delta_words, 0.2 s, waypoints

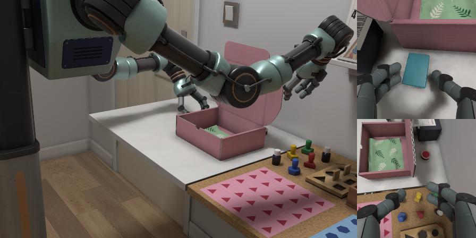R 356 344 1163, -18 84 51, 86 -12 50, 34, tips 0 -26 146, 12 25 146, -12 25 147. L 89 529 1475, 47 78 -42, -76 13 -63, 52, tips 0 35 145, 12 -34 147, -12 -34 147. Base. Camera 561, 1 35 94, 100 -3 0

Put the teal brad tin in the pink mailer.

R right 0 tipaway 0 close 1t500500500i500501500m500500500 L right 9 down 9 near 12 cw 1 close 18t500492500i500508500m500508500 B500500500
